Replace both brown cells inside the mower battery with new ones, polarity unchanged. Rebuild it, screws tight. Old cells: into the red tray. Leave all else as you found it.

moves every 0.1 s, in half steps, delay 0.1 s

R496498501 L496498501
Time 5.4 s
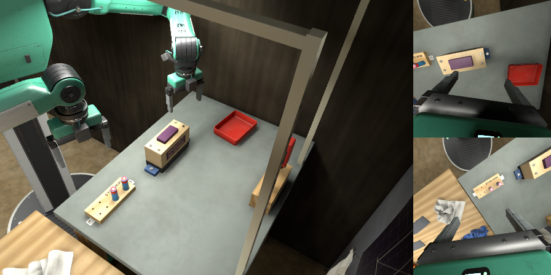C544 R428654393500600500581500559110e348610344 L490672472501600499581500559110e473620564

E490497
E464489
E432479
E408472
E403470
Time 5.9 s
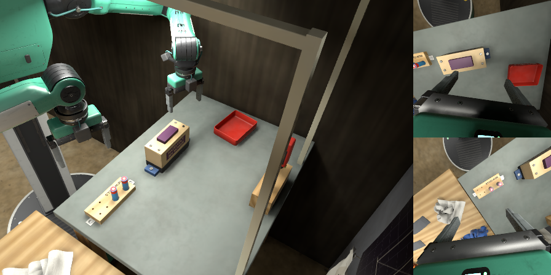C544 R428654393500600500581500559110e349610344 L490672472501600499581500559110e473619564

E420476
E451485
hold
hold
hold
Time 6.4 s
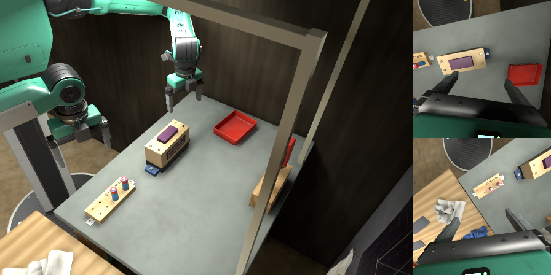C544 R428654393500600500581500559110e349609344 L490672472501600499581500559110e473619564

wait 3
R497496500 L497496502
R497488500e501490502 L497488502e502488499
R497474500e501476502 L497474502e503472498
R496462501e501464502 L498460501e503460498
R496450501e503456500 L496448501e503454498
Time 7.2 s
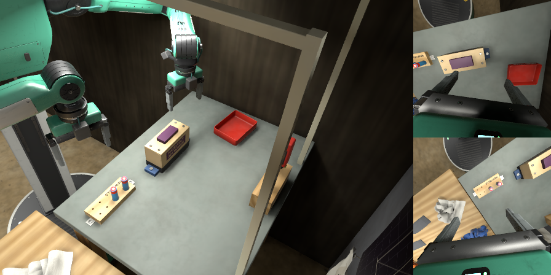C544 R428651393500600500581500559110e349607344 L490670472500600499581500559110e473617564

R497444502e504452502 L496442501e503452498
R497448502e504454502 L497448502e503452498
R497456500e501458502 L498456501e503454498
R497458500e501458502 L497456500e503454498
R497456500e501456502 L497454500e503454498
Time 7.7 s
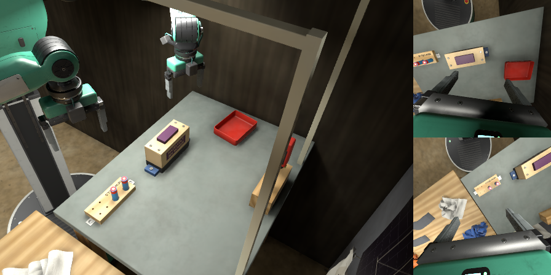C544 R428638393500600500581500559110e349594344 L490656472501600499581500559110e473605564

R496454501e501456502 L496454501e503452498
R496454501e501456502 L497454502e502452499
R496458501e501458502 L497458502e502452499
R497468500e501464502 L497466502e502456499
R497482500e501478502 L496480501e503472498
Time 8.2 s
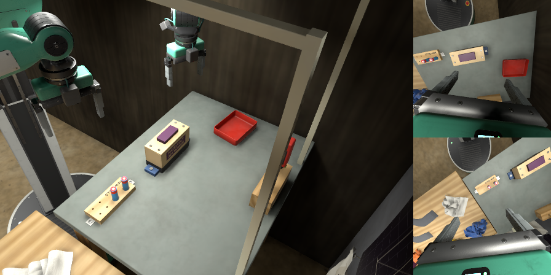C544 R428626393500600500581500559110e349582344 L490644472501600499581500559110e473593564

hold
hold
hold
hold
hold
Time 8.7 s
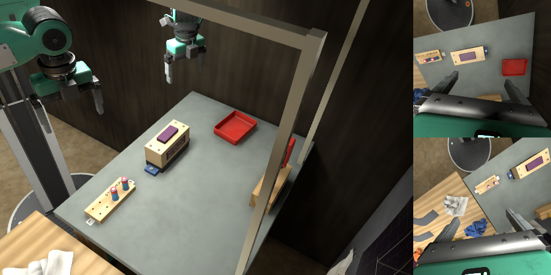C544 R428624392500600500581500559110e349579344 L490642472500600499581500559110e473590564

B500501495
B502504481
B504507463
B506509450
B506510446
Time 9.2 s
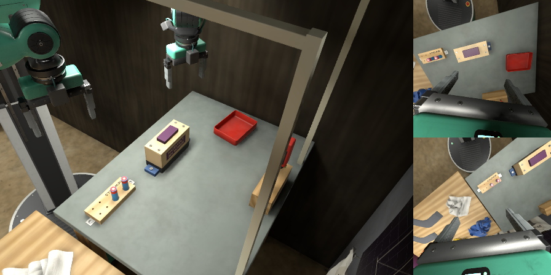C544 R423624387500600500585500552110e342579344 L491642461500600499585500553110e479590556

B505509450
B504507463
B502503481
hold
hold
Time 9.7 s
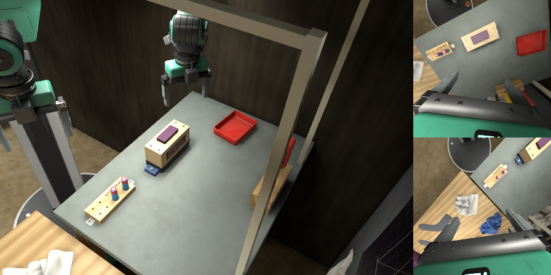C544 R414624375500600500591500541110e326579345 L491642440500600500591500541110e494590534

hold
hold
hold
hold
hold
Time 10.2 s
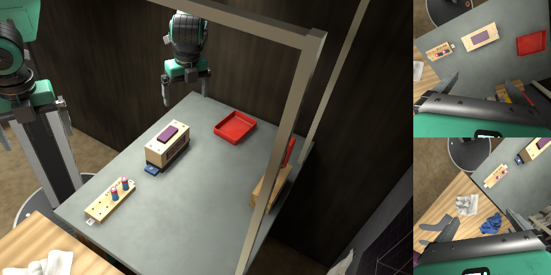C544 R414624376500600500591500541110e326579345 L491642440500600499591500541110e494590534

hold
Le498510496
Le489540494
Le479566491
L497498500e473578486
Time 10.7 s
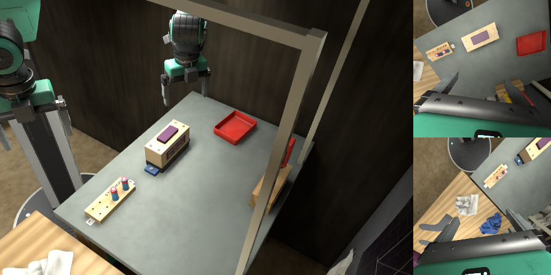C544 R414624376500600500591500541110e326579345 L491642440500600499591500541110e492594534

Le471578482
Le468578479
Le466576472
Le466572469
L497498500e475550474
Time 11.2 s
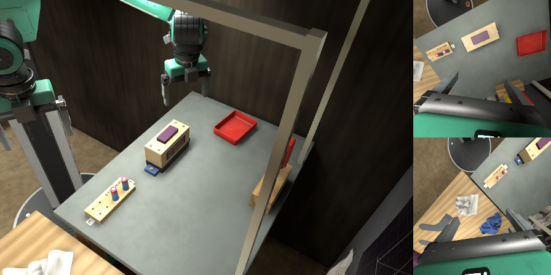C544 R414624376500600500591500541110e326579345 L491642440500600499591500541110e483615530

Le489522486
hold
hold
hold
R499502507504502498500 L510500500500498500460e516480503
R505508517510506498500 L528502497500494500500e529456508
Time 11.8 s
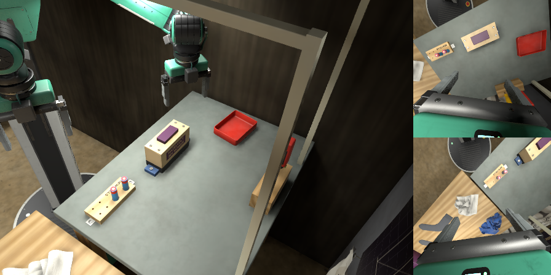C544 R414624376500600500591500541110e326579345 L491642440500600499591500541110e480622527

R513518529517512498500 L556508492500488500500e544432510
R520526539524516496500 L581512489500482500500e553412505
R523530547528518494500 L597514486500478500500e552410496
R524532550531520494500 L604514484498478499500e538442479
R522532552533520494500 L606514484498478499500
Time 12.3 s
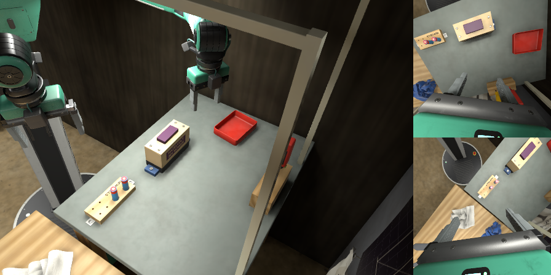C544 R420630386505598520596490527110e328591349 L512646437500600500584500554070e493601527

R521532551533520494500 L604514484498478499500
R524530550531520494500 L604514484500478497500
R526528550531520494500 L605516482501478498500
R526528550532520493500 L605516482500476500500
R526528550532520493500 L605514482498476499500
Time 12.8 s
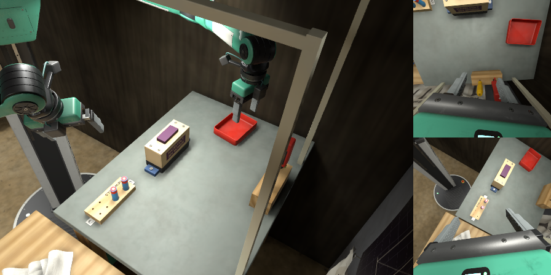C544 R426638398514588545598481506110e328604354 L539650433500600500572500569070e496603516

R525530549531520494500 L605514482500478497500
R525528549532520495500 L600514481500480497500
R526528547533520494500 L584512483501482498500
R526528547532520493500 L565512486501486498500
R525526549531520494500 L539518490500492497500
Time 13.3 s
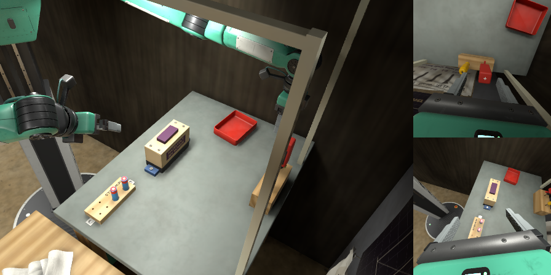C544 R435647411529570565596478481110e326620363 L567655429499600500556500583070e499605493

R525526549531520494500 L512524495500496497500
R526526547531520494500 L498516499
R526526544532520493500
R526526544532522493500
R526526544532522495500
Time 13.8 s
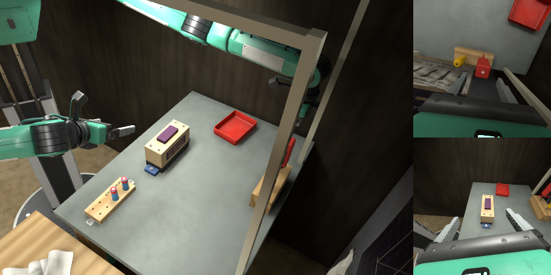C544 R443655423546547576589483457110e324636377 L573659428500600500553500585070e499604486

R527526543532520495500
R525526542531520494500
R525524539529520493500
R522522536527518496500
R514516527521512496500
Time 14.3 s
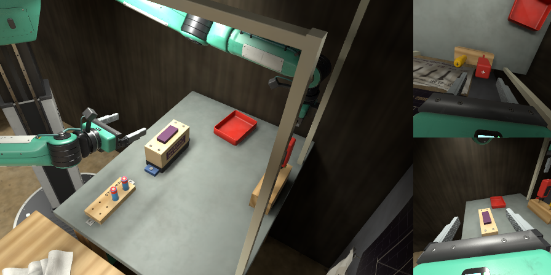C544 R451662435562521575578494437110e322649395 L573660428500600500553500585070e499604486

R507510516513508497500
hold
R499498502
hold
hold
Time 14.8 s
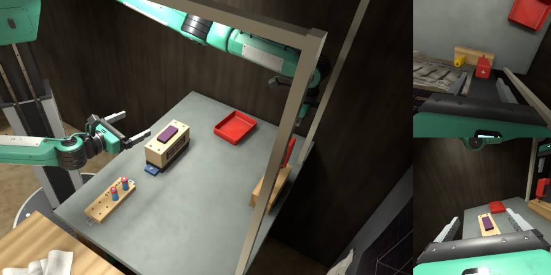C544 R453665439568512573573500432110e322652403 L573659428500600500553500585070e499604485

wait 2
R496496502 L495494503
R495496503 L492494504
L493494502
R496496502
hold
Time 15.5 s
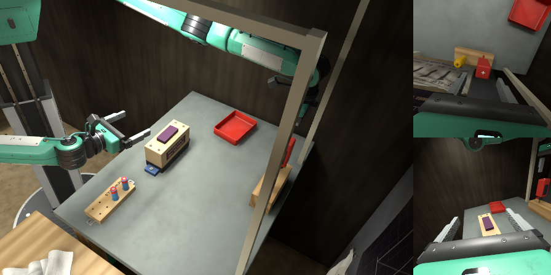C544 R453665439568512573573500432110e322652403 L572659428500600500553500585070e499605486

R497498500
L497498503
L499508504
L501522506500502500500
L499542504
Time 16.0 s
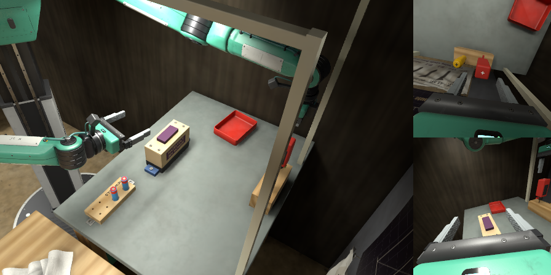C544 R453665439568512573573500432110e322652403 L573661428500600500553500585070e499605486

L497558503
L494566501
L494564501
L496560502
L496552502498500499500
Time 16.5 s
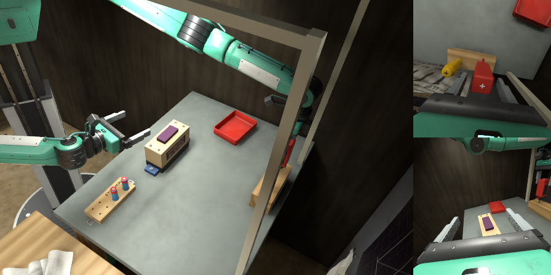C544 R453665439568512573573500432110e322652403 L573679429500600500554500584070e496610480

L496538502
L496524502
L496510502
hold
hold
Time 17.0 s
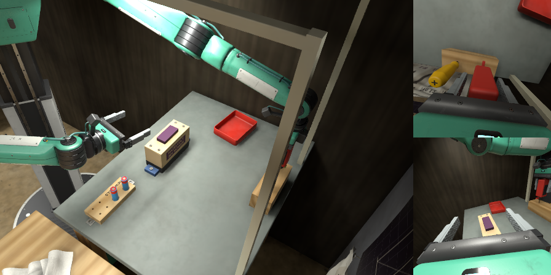C544 R453665439568512573573500432110e322652403 L573686428500600500554500584070e495611476

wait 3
Le494508479
Le489514473
Le487514471
L494496501e487512471
Le488510470
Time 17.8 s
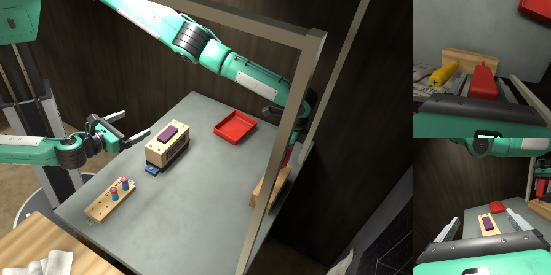C544 R453665439568512573573500432110e322652403 L573686428500600500554500584070e492614474

Le488508470
Le490506468
Le490504468
Le493502468
L496496502
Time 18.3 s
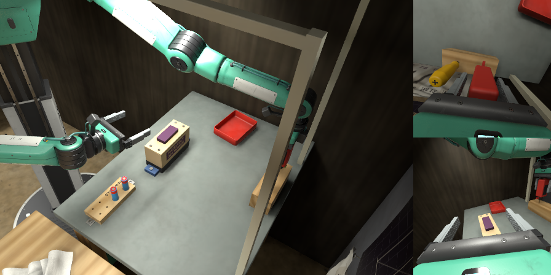C544 R453665439568512573573500432110e322652403 L573686429500600500554500584070e489618468

hold
hold
hold
L496496502500500500460
L496496502500500500460
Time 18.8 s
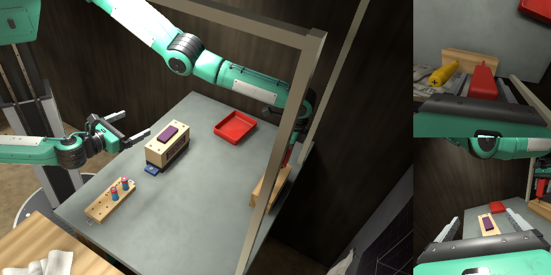C544 R453665439568512573573500432110e322652403 L573686429500600500554500584070e488618466

L496496502500500500460
L494496501500500500460
L496496502500500500490
L496496502500500500490
L496492502500500500490
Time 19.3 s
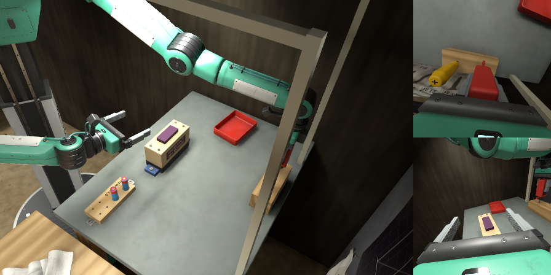C544 R453665439568512573573500432110e322652403 L573686428500600500554500584042e488618466

L494478501
L496456502
L495426503e499502502
L492404504
L487398503
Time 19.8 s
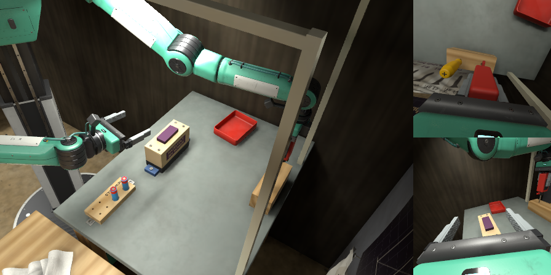C544 R453665439568512573573500432110e322652403 L573676429500600500554500584042e487620467

L476406504
L444428508500502500500
L415454513500504500500
L398476517500506500500
L394486519e449560543
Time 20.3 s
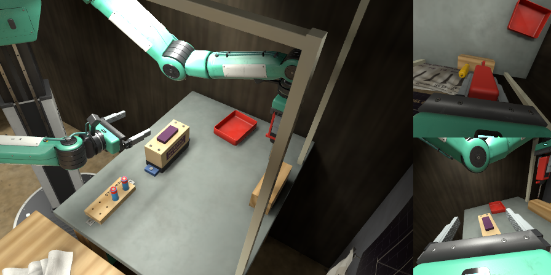C544 R453665439567512573573500432110e322652403 L560657431501600500555500583042e482628473

L392490518499504502500e473536589
L392492518500506503500e495510623
L391494522500506503500e499498618
L390494521500506503500e493496600
L388492517e490494582
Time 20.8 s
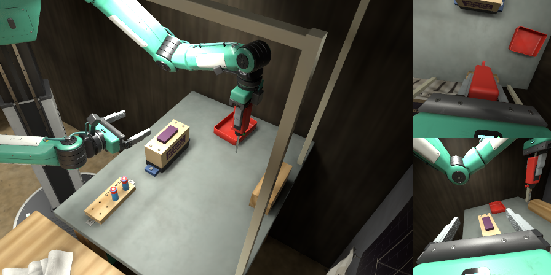C544 R453665439567513573573500432110e322652403 L532655435501600500559500581042e475637498

L389492515500504503500e486494571
L391492517499506502500e488490568
L394492519500506500500e497478570
L394492519502504501500e510462570
L392492518500504503500e518450566
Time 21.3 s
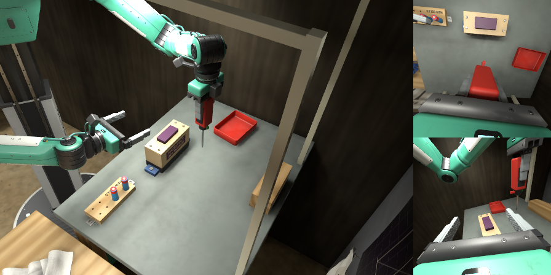C544 R453665439568512573573500432110e322652403 L503654439501600500563499578042e472634519

L392492518499504502500e525442561
L392492518499506502500e531434551
L391492517e538428539
L395490518500504503500e541428523
L406492516500504503500e541434510
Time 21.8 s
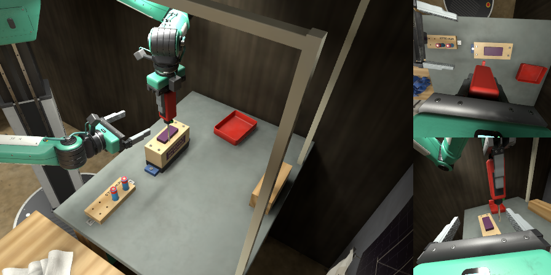C544 R453665439568512573573500432110e322652403 L474653444501600500566500575042e478618534

L426494512500504500500e536446501
Re502494488 L458494507e521470496
Re503488474 Le507488498
R499498504e505486468 L496500502500500503500
R507498514e513486477 L492506501e506492499
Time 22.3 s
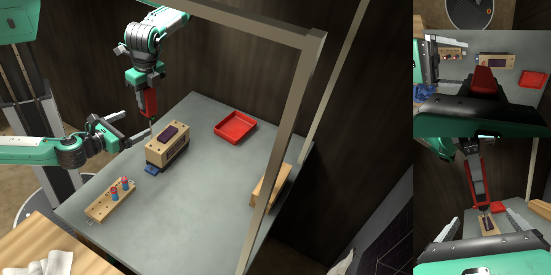C544 R453665439568512573573500432110e322651400 L462652446500600500568500573042e485607535

R517502524e524490499 L487510503e507488498
R531504538e538494520 L490504502e506492499
R539506547e546496532 Le503496500
R534504541e540496527
R521502528e528496520
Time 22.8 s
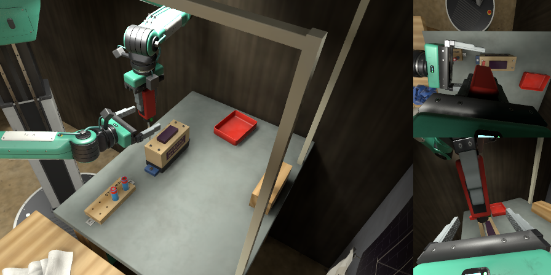C544 R461666447567512573573500432110e330649402 L461654446499600500568500573042e486606535

Re514498509
R497498503
hold
hold
hold
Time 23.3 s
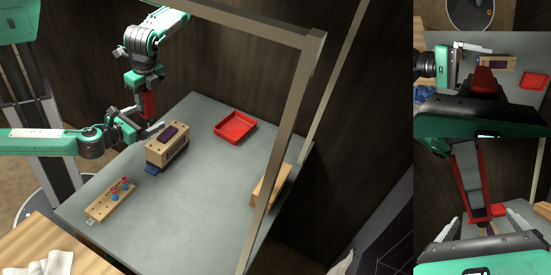C544 R463667450568513573573500432110e333649404 L461654446499600500568500573042e486606535

hold
L499498502
R497496500501500498500
L497498500
hold
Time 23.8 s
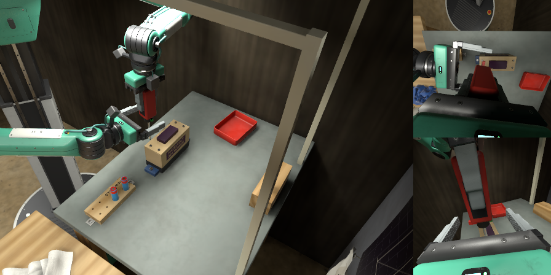C544 R463666450568512573573500432110e333649404 L461654446499600500568500573042e486606535

hold
R498498499
R506500492e514488489
R515502484e526478480
R519502480e530478483
R517500483e526482487
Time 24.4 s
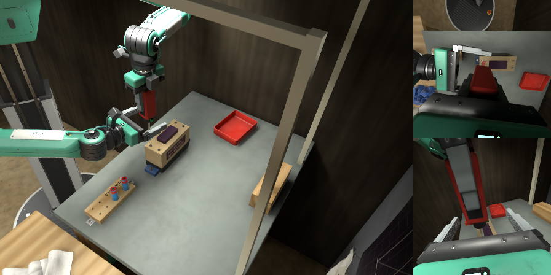C544 R465667448568512573573500432110e335646402 L461654446499600500568500573042e486606535

R513498487e523484491
R509498489e519484492
R504498493
hold
R489498507
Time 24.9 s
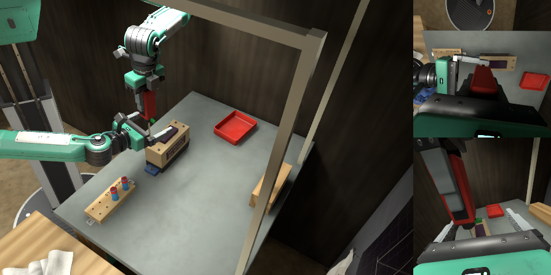C544 R469667444568512573573500432110e340643400 L461654446499600500568500573042e486606535

R484498513
R487498510
hold
hold
hold
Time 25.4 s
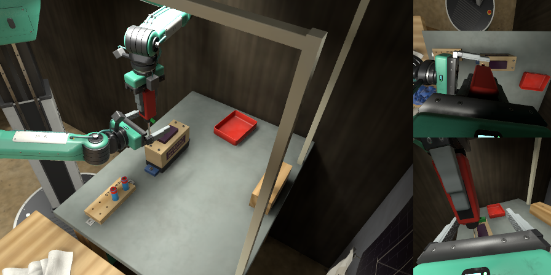C544 R467667445568512573573500432110e338644399 L461654446499600500568500573042e486606535

R489496494 L497502500
R478494482 L496510499503500500500
R465492467 L496514499
R456490456 L496512499500500500500
R462490464 L496506502
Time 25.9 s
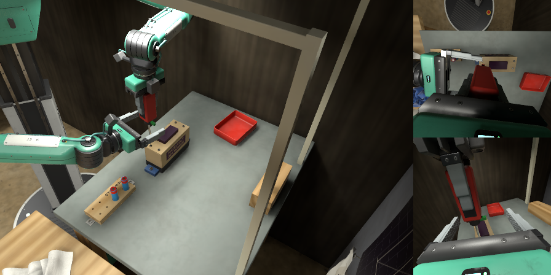C544 R463666440568512573573500432110e334644396 L461657446499600501568500573042e486607534

R475492477
R486496491
hold
hold
hold
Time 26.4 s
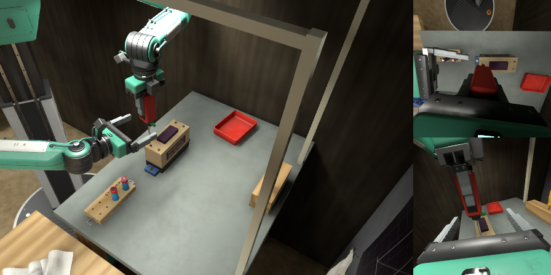C544 R458666436568512573573500432110e328644392 L461658446499600501568500573042e485607535

hold
hold
L496496499
L496496499
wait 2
L497502503
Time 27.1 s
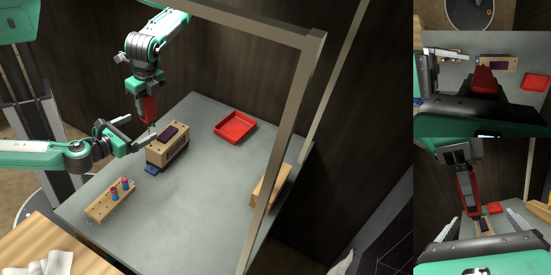C544 R458666436568512573573500432110e328644392 L461658445499600501568500573042e485608535

L499510504
L497512503
L496512502
L496514502
L497514500
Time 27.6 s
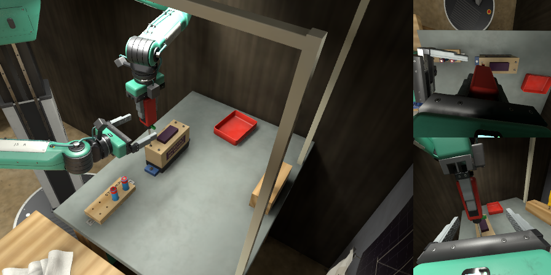C544 R458666436568512573573500432110e328644392 L461661446499600501568500573042e484608535

L499514502
R500498500 L499514502500500503500
hold
hold
hold
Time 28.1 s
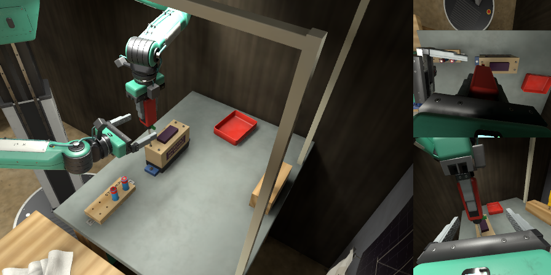C544 R458665436568512573573500432110e329644392 L461662446499600501568500573042e484609535

hold
R492502501494498501460
R482506503489494504460
R471512504482490506460
R461518507474486507471
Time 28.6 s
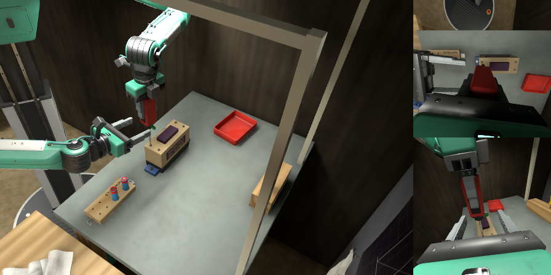C544 R456667436565517574575498434063e328643390 L461661446499600501568500573042e485609535

R451524506468484507500
R448524507467482509500
R449524505467480509500 L497516503
R449524505467480509500
R449524505468482510500
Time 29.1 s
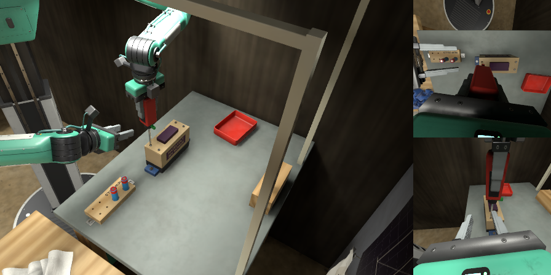C544 R443673437551544574585486450045e325634376 L461661446499600501568500573042e485608535

R449524505468482510500
R448524504467482509500
R448522501467482509500
R449522502466482511500
R449522502466482511500
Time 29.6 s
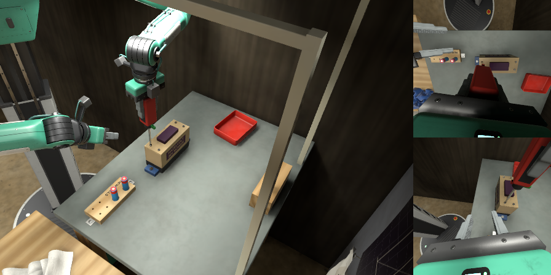C544 R429680438534569563593481470045e327622365 L461661446499600501569500573042e485608535

R450522501467482509500
R450522501467482509500
R449520499467482509500
R449520499468482510500
R450520501468482510500
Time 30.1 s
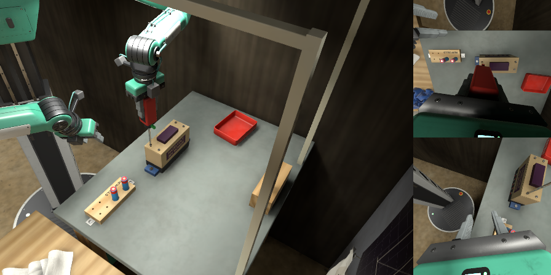C544 R415687438519589542598483492045e334611360 L461661446499600501569500573042e485608535

R450520501466482511500
R450520498466482511500
R450518498467482509500
R452518499470482509500 L497520503
R456516497471484510500
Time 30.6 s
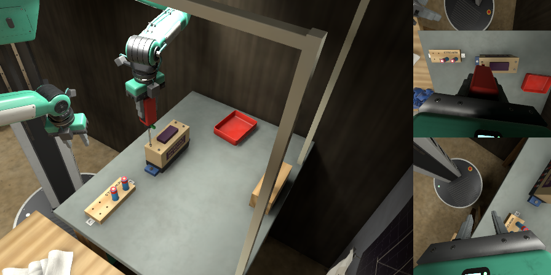C544 R401692438505599514599493512045e343604362 L461661446499600501569500573042e485608535

R467510499478488508500
R480506499486492504500e512504510
R490502500e501508506
R496500499497500500500e499506502
hold
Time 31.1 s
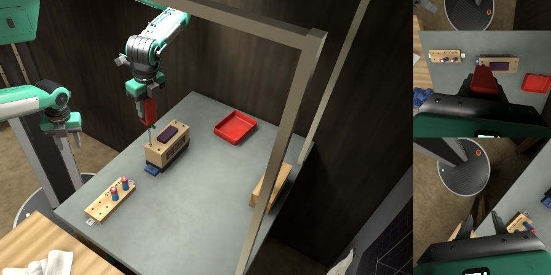C544 R395694437500600500598500521045e348604365 L461661446499600501569500573042e485608535

hold
R500498503
hold
R500500503
hold
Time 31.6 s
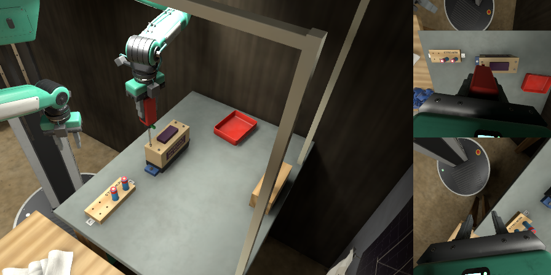C544 R395695437500600500598500521045e349604365 L461661446499600501569500573042e485608535

hold
R500500500
hold
hold
hold
